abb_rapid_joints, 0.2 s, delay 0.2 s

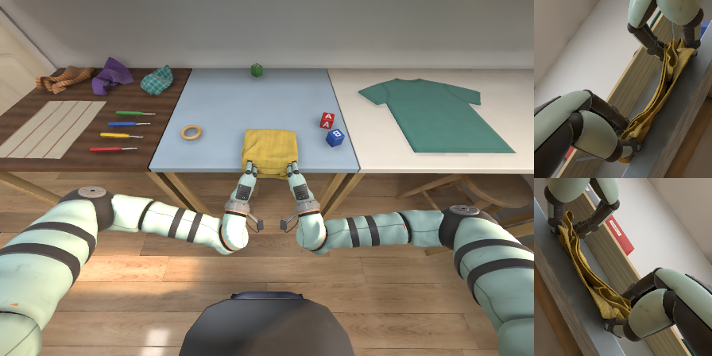R joints 62 45 -88 113 -29 -103 125, 543 -77 14, 94 0 -34, 33 31 89, 8, tips 13 26 105, 17 48 106, 3 44 106. L joints 71 40 -97 111 -18 -114 133, 543 49 15, 94 0 -34, -32 31 -89, 7, tips 13 -27 105, 18 -46 106, 3 -47 105. Torso joints 122. Base. Head 0 40. Camera 230 0 449, 54 0 -84, 0 -100 0
T_ROB_R: MoveAbsJ [62.2,44.8,-88.3,113.2,-29.5,-102.9,125.1], vmax, fine, tool0;
T_ROB_R: g_MoveTo 7.9;
T_ROB_R: Set_thumb [13.1,25.5,104.8];
T_ROB_R: Set_index [17.3,47.7,105.9];
T_ROB_R: Set_middle [3.5,44.3,106.0];
T_ROB_L: MoveAbsJ [71.3,39.5,-97.3,110.7,-18.4,-114.2,132.9], vmax, fine, tool0;
T_ROB_L: g_MoveTo 7.1;
T_ROB_L: Set_thumb [13.2,-26.8,104.9];
T_ROB_L: Set_index [17.9,-45.8,105.8];
T_ROB_L: Set_middle [3.2,-47.3,105.4];
Set_torso [122.0];
Set_base [0.0,0.0,0.0];
Set_head [0.0,40.1];

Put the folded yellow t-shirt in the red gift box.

T_ROB_R: g_MoveTo 0.0;
T_ROB_R: Set_thumb [12.9,34.9,104.4];
T_ROB_R: Set_index [17.4,38.4,104.5];
T_ROB_R: Set_middle [3.4,37.2,105.1];
T_ROB_L: g_MoveTo 0.0;
T_ROB_L: Set_thumb [13.1,-33.3,104.5];
T_ROB_L: Set_index [17.7,-39.8,105.1];
T_ROB_L: Set_middle [3.1,-38.7,105.0];
Set_base [-0.2,0.0,0.0];
Set_head [0.1,40.0];
